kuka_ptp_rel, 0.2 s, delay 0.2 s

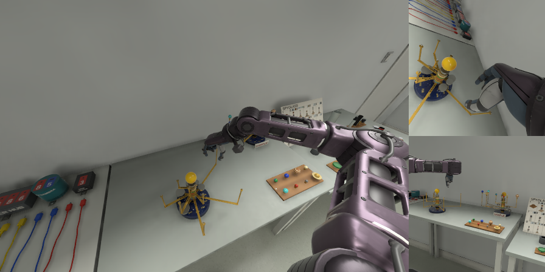R joints 91 72 -90 119 90 -54 2, 454 -203 244, 1 0 -100, 71 71 1, 26, tips 13 12 104, 13 66 105, 5 36 62, -9 34 56, -18 33 50. Torso joints 702. Base. Camera 130 -36 635, 72 -29 -63, -38 -93 0

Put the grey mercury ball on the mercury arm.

PTP_REL {A1 -0.40, A2 0.78, A3 0.58, A4 -2.45, A5 2.21, A6 -0.58, A7 -3.88}
